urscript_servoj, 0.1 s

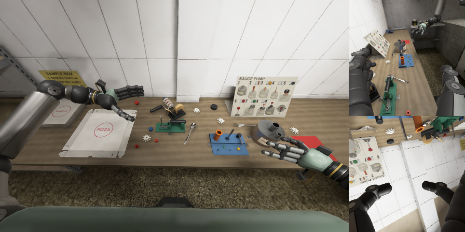R joints 7 119 -85 126 57 21 -2, 382 -440 1114, 84 45 -31, -40 89 21, 51, tips 0 -35 132, 23 101 131, 0 34 133, -23 101 131. L joints 39 59 -26 100 -64 51 124, 493 170 1218, -7 -99 -14, -98 9 -15, 126, tips 0 76 145, 23 -74 147, 0 -74 147, -23 -74 147. Torso joints 836. Base. Camera 131 0 1560, 65 1 -76, 1 -100 0
servoj([0.1160, 2.0761, -1.4784, 2.1976, 0.9924, 0.3582, -0.0321]) # right
rq_move(151) # right
set_thumb([0.000, -0.035, 0.132]) # right
set_index([0.023, 0.101, 0.131]) # right
set_middle([0.000, 0.034, 0.133]) # right
set_ring([-0.023, 0.101, 0.131]) # right
servoj([0.6721, 1.0329, -0.4577, 1.7539, -1.1253, 0.8911, 2.1643]) # left
rq_move(0) # left
set_thumb([0.000, 0.076, 0.145]) # left
set_index([0.023, -0.074, 0.147]) # left
set_middle([0.000, -0.074, 0.147]) # left
set_ring([-0.023, -0.074, 0.147]) # left
set_torso([0.836])
set_base([0.000, 0.000, 0.0000])

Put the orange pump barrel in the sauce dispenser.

servoj([0.1235, 1.9726, -1.4029, 2.2039, 0.9321, 0.2129, 0.1181]) # right
rq_move(149) # right
set_index([0.023, 0.103, 0.128]) # right
set_ring([-0.023, 0.103, 0.128]) # right
servoj([0.6724, 1.0332, -0.4561, 1.7550, -1.1253, 0.8914, 2.1667]) # left
set_torso([0.835])
set_base([0.000, 0.000, -0.0001])
